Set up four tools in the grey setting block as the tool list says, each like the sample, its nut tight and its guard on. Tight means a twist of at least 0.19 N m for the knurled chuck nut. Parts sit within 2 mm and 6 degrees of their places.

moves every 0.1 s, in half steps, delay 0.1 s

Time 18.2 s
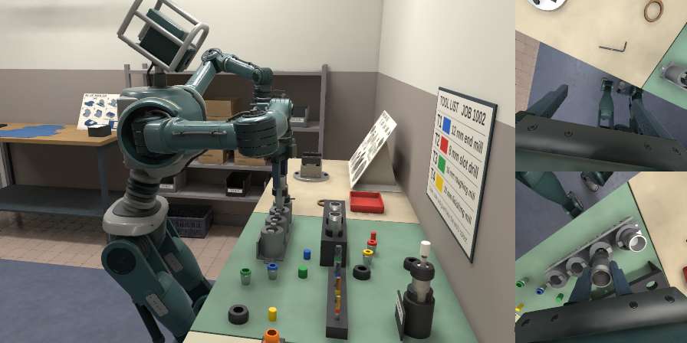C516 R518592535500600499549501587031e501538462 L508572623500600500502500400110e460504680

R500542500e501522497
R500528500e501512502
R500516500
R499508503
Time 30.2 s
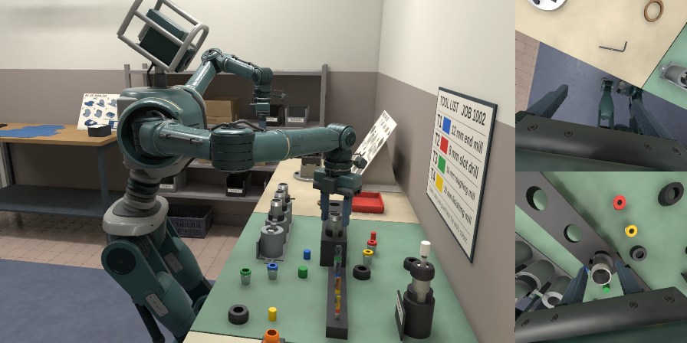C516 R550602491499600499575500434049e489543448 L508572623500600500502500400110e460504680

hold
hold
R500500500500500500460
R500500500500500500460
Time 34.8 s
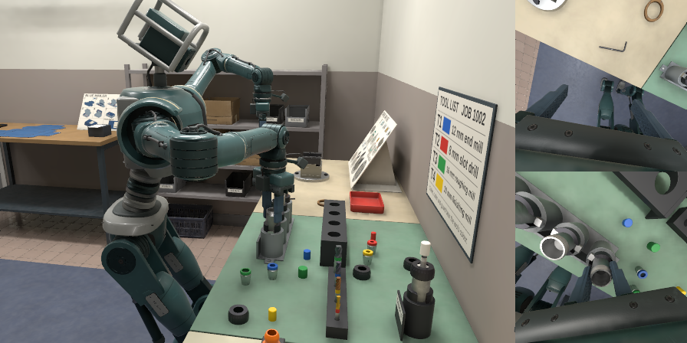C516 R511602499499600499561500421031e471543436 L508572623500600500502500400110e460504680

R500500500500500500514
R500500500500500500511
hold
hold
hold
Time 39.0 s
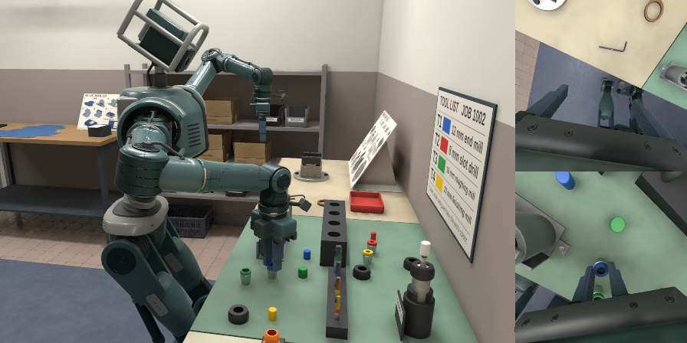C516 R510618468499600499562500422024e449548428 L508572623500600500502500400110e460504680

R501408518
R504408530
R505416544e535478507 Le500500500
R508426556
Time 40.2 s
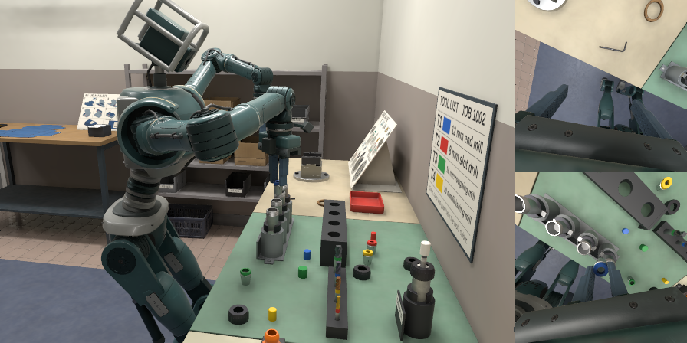C516 R516580509499600499562500422024e482534443 L508572623500600500502500400110e460504679

R516500609
R516502609
R516506609
R515514603
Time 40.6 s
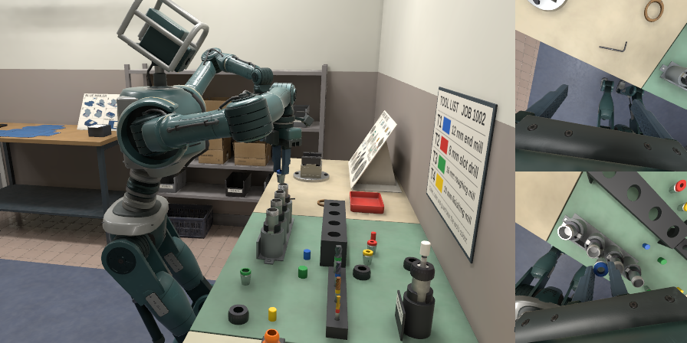C516 R519580533499600499562500421024e499529462 L508572623500600500502500400110e460504679

R514522590
R509528558
R505530527
R502520508
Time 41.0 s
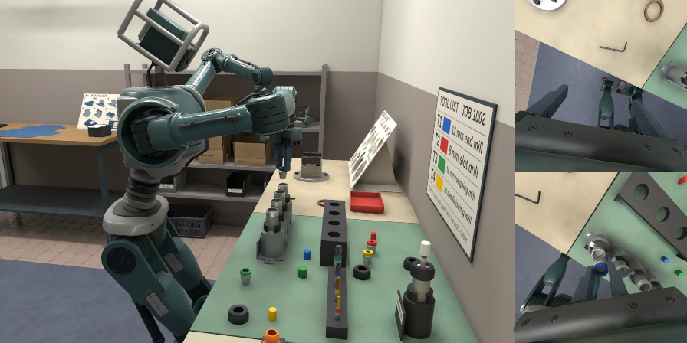C516 R522584552499600499562499422024e507530479 L508572623500600500502500400110e460504679

R501506502
hold
hold
R502508499
R502518499
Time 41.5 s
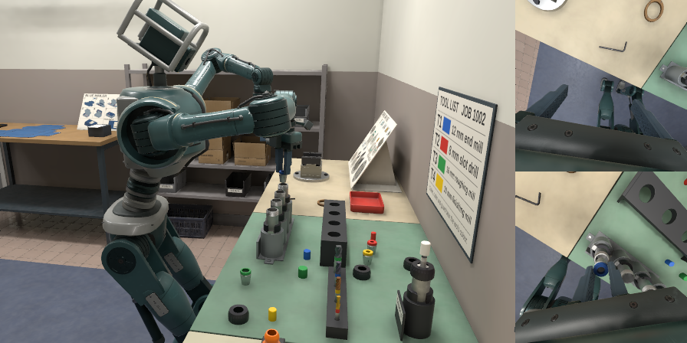C516 R522587553500600499562500422024e508531480 L508572623500600500502500400110e460504680

R500528500
R500530500
R500526500
R500518500e500502500
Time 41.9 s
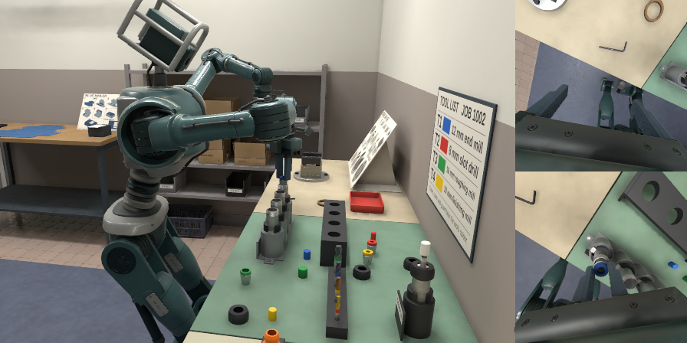C516 R522592553500600499562499422024e509534480 L508572623500600500502500400110e460504680

R500510500
R500504500
R500502500
hold
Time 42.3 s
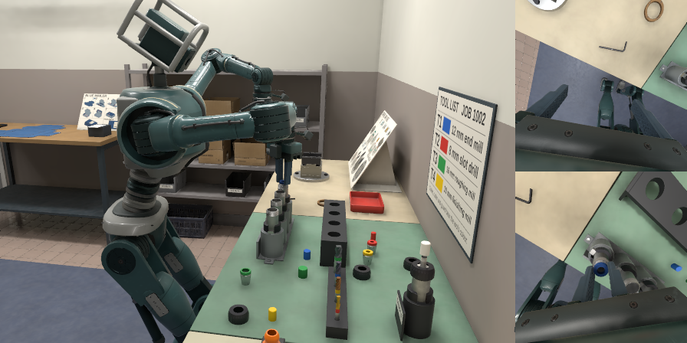C516 R522595553500600499562499422024e509535480 L508572623500600500502500400110e460504680

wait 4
R503502501
hold
hold
hold
R500500500
hold
hold
hold
R500500500500500500514
R500500500500500500511
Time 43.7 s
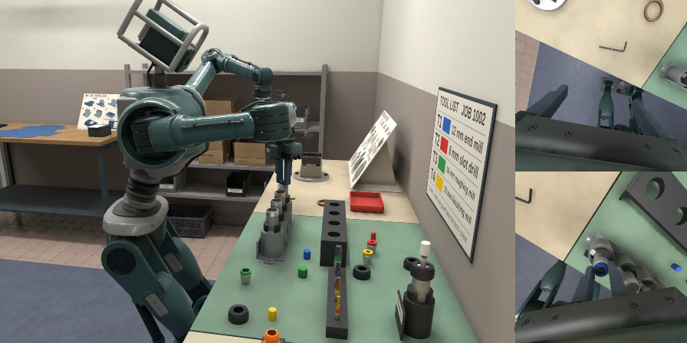C516 R522595553500600499562499422024e509535480 L508572623500600500502500400110e460504680

hold
hold
hold
hold
R503484498
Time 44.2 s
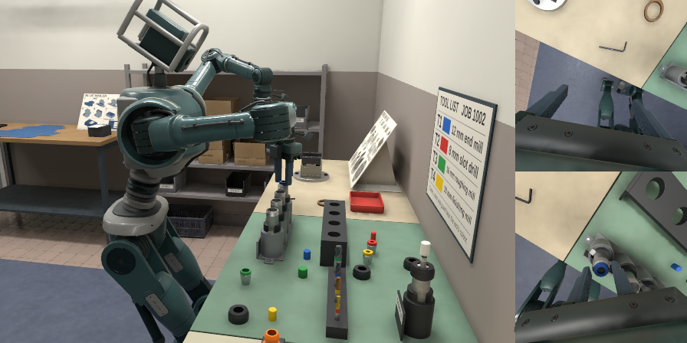C516 R522595553500600499562499422035e509535480 L508572623500600500502500400110e460504680

R509468492
R529470474
R548484455500500500507
R565500438
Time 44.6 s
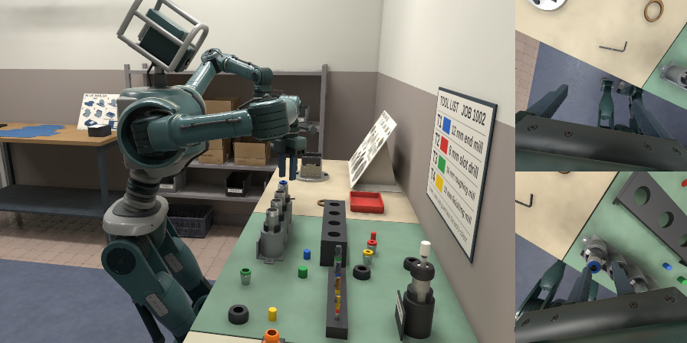C516 R527590549500600499562499422035e508533478 L508572623500600499502499400110e460504680

R575512427
R578520424
R578522424
R579526425
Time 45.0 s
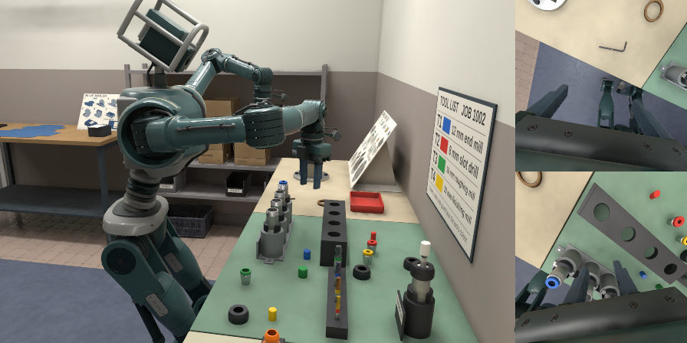C516 R543592533499600499562500422042e505536470 L508572623500600500502500400110e460504680

R577528426
R576530429
R577534426
R575538427
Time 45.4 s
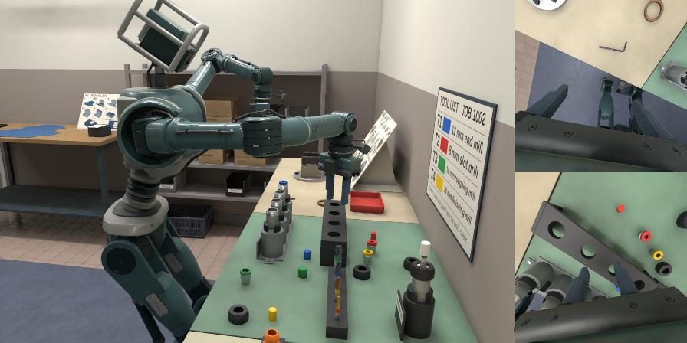C516 R559599517499600499562500422042e504540467 L508572623500600500502500400110e460504680

R573542431
R568548439
R558554449
R536552467
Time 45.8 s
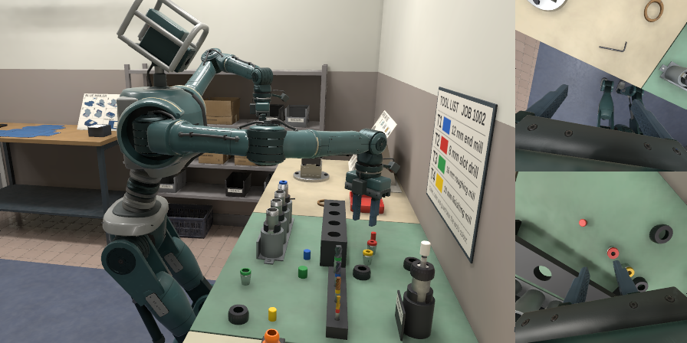C516 R574608502499600499562500422042e506546471 L508572623500600500502500400110e460504680

R518544487
R508524498
R503508501
hold
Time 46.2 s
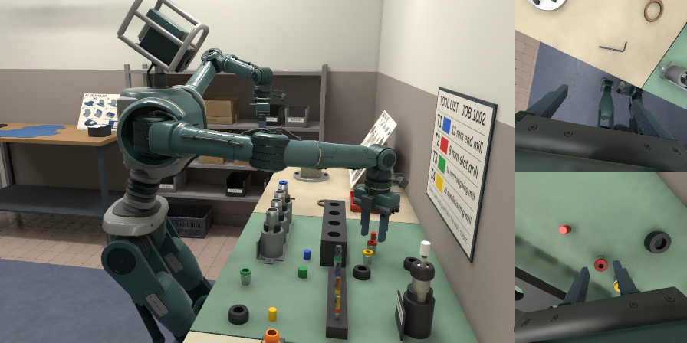C516 R578616499499600499562500422042e508551475 L508572623500600500502500400110e460504680

hold
R498510501
R498520501
R498522501
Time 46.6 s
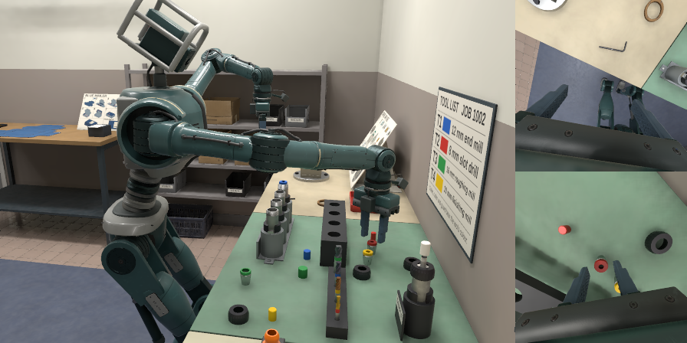C516 R578617499499600499562499422042e508551475 L508572623500600500502500400110e460504680

R500518500
R500510500
hold
hold
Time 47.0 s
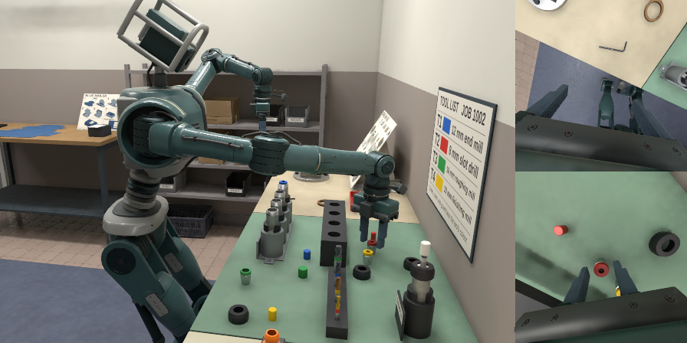C516 R578620499499600499562499422042e508553475 L508572623500600500502500400110e460504680

R500500500502500499460
R500500500502500499460
R500500500500500500464
hold
